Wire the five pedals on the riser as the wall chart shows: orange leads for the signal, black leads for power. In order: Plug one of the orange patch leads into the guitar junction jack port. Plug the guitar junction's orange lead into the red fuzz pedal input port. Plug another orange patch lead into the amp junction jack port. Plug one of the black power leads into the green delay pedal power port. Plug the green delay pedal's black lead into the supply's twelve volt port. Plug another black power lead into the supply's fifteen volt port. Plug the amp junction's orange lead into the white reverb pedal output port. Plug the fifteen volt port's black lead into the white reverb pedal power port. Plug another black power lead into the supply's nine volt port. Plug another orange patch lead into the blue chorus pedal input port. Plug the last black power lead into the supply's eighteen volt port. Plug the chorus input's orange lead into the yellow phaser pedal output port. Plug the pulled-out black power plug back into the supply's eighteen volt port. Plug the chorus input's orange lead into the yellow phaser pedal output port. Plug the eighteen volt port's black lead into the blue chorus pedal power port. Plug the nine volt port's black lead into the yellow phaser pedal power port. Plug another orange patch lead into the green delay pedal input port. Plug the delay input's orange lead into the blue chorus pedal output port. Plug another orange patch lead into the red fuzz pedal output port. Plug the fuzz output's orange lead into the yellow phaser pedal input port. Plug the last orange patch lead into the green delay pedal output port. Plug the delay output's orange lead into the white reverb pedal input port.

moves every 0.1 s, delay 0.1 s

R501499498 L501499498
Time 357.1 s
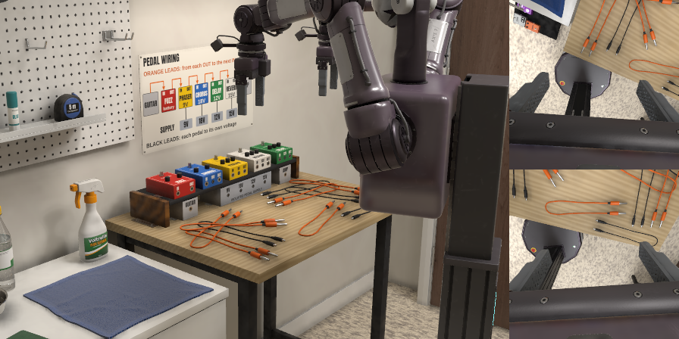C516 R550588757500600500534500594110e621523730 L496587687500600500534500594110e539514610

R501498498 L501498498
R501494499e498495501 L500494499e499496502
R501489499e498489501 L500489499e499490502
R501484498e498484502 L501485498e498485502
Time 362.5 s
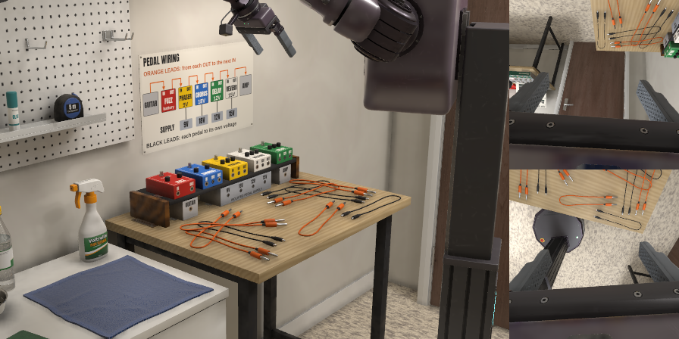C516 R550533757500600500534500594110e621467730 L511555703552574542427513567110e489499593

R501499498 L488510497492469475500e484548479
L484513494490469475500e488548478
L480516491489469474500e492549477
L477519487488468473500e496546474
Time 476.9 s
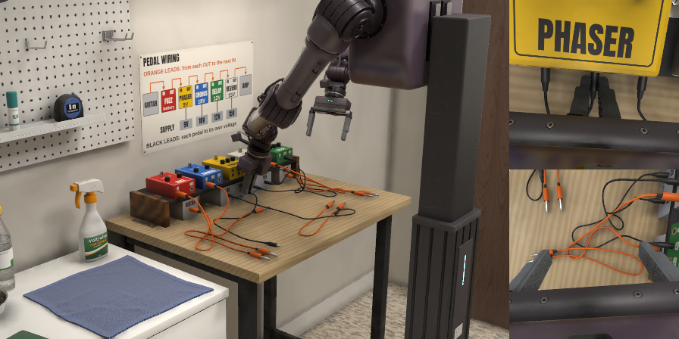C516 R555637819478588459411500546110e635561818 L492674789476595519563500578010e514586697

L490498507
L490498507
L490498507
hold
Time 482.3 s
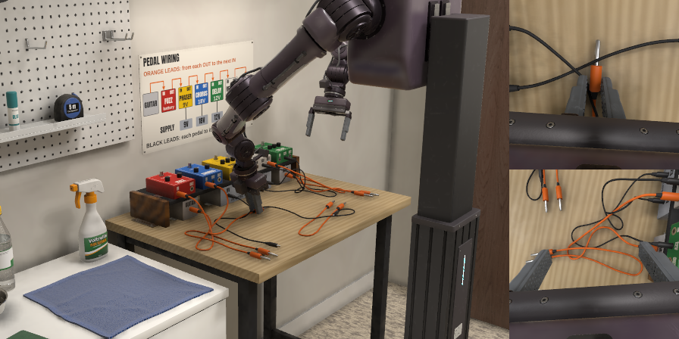C516 R555637820479588459411500546110e635561818 L500680761522595521569500428017e496578681

hold
hold
L501500497
hold
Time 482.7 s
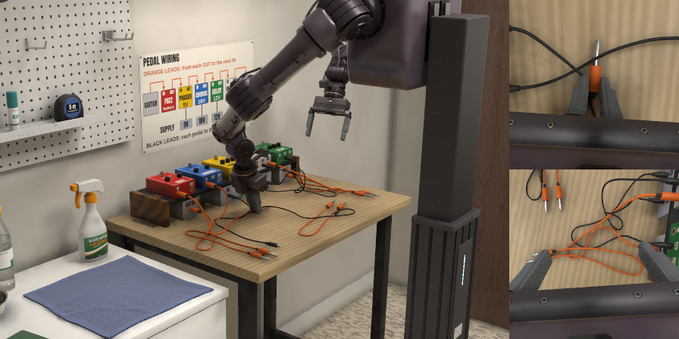C516 R555637820479588458411500546110e635561818 L500680762522595522569501428013e495578681

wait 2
L498500494
L494498491
L489494487499499500500
L487490485499497500500
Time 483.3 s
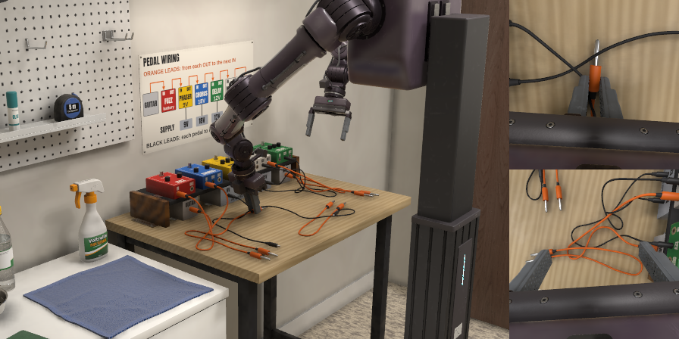C516 R555637820479588458411500546110e635561818 L498679759522595522569501428013e494578679

L489483489499491500500
L494478496499482500500
L501476507499471500500
R501499497500500500500 L506475517499462500500
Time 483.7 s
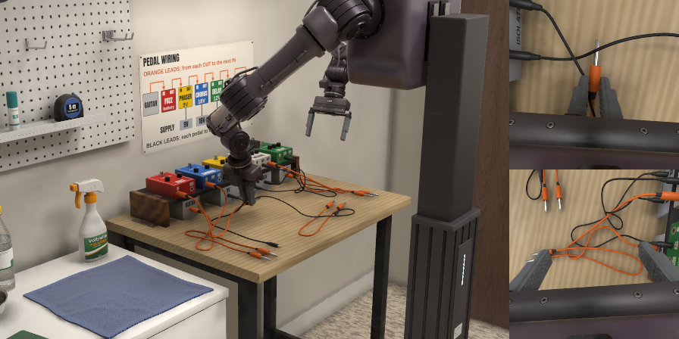C516 R555637820479588458411500546110e635561818 L495670760516595527586500449013e493578671

R501499498 L508475525500457500500
L509477529500456500500
L510479529500456500500
L510481528501456500500e519512524
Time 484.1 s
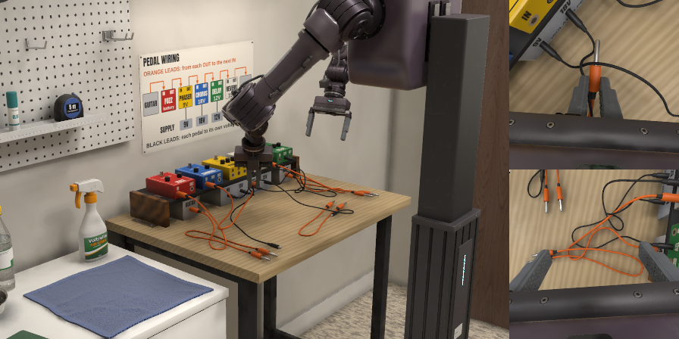C516 R555637819479588458411500546110e635561818 L499660772496595530599500514013e499584674

L510484526501457500500
L508488524500459500500
L505497520500466501500
L502504516500475501500
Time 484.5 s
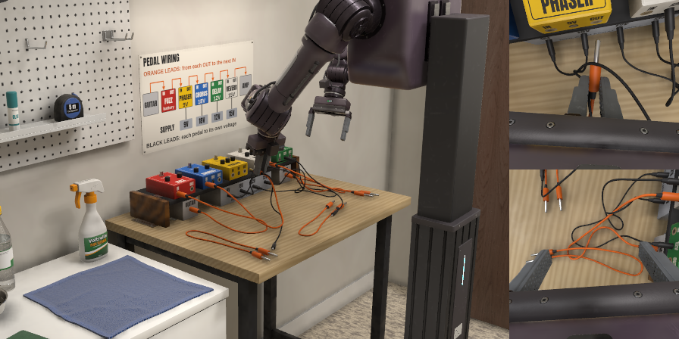C516 R555637820479588458411500546110e635561818 L503656783479595522574500568013e510588687

L500507509501486500500
L498507504501495500500
L497504500
hold
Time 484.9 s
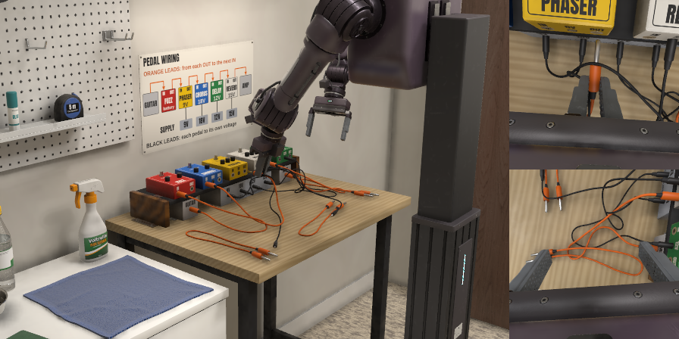C516 R555637820479588458411500546110e635561818 L502659786476595519564500577013e512588691

L500499498
hold
hold
L500499499500499500500
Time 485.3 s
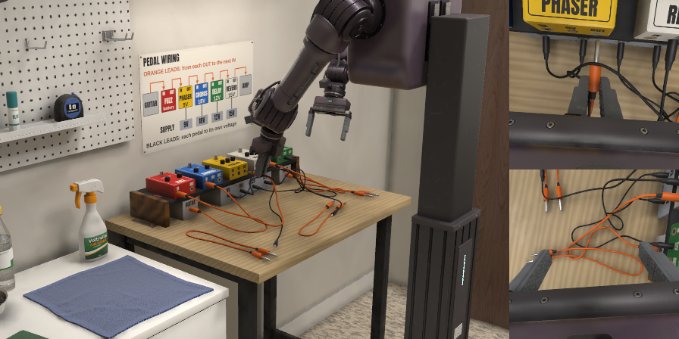C516 R555637820479588458411500546110e635561818 L502659786476595520564500577013e512588691

hold
hold
hold
hold
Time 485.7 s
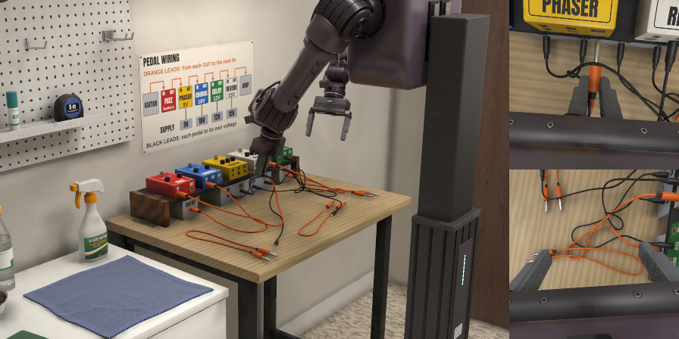C516 R555637820479588458411500546110e635561818 L502659786476595519563500577013e512588691

hold
hold
hold
hold
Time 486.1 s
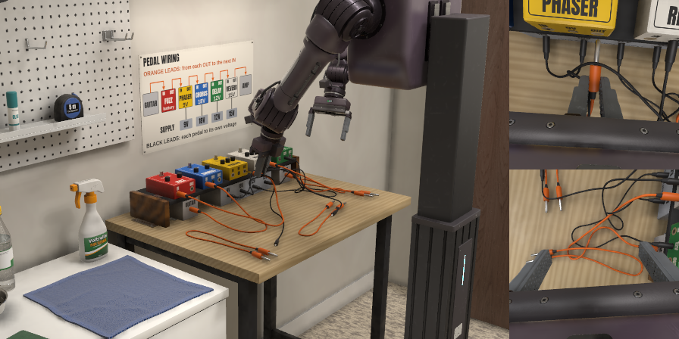C516 R555637820479588458411500546110e635561818 L502659786476595519563500577013e512588691

L504499496500500499500
L507499493498500497500
L510500488492498491500
L513500485487495483500
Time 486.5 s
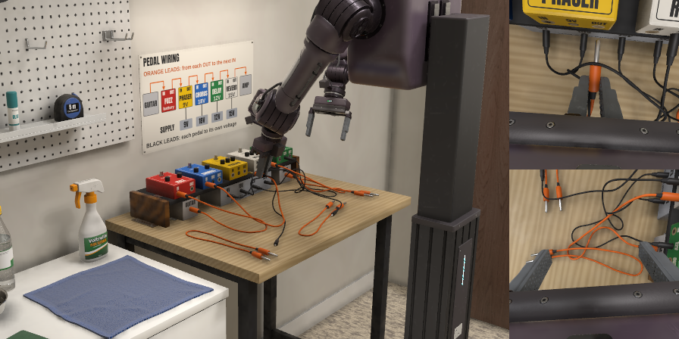C516 R555637819479588458411500546110e635561818 L504659784482597514562500578013e516589692

L512500485484494478500e521489542
L510499486482495476500e510475550
L510497488482495475500e501467548
L511496490485496477500e494467537
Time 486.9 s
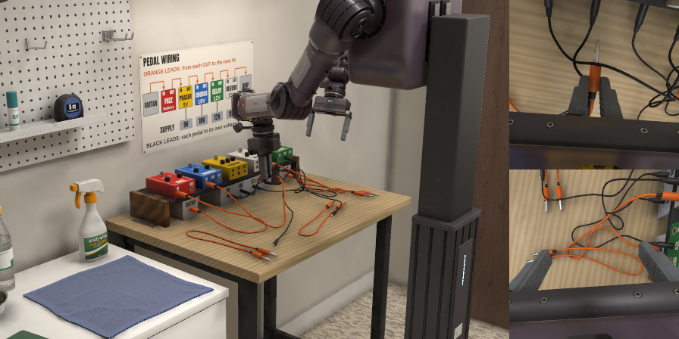C516 R555637820479588458411500546110e635561818 L509659778518598488555500583013e522581711

L509495492488496480500e488468526
L506495492489496482500e485469520
L505495492490496484500e488473516
L505495493493497488500
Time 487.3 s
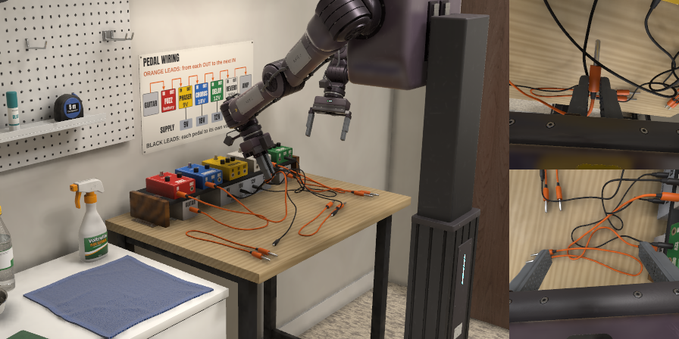C516 R555637819479588458411500546110e635561818 L511658777546585474551499586013e517569720

L504496494496499495500
hold
hold
hold
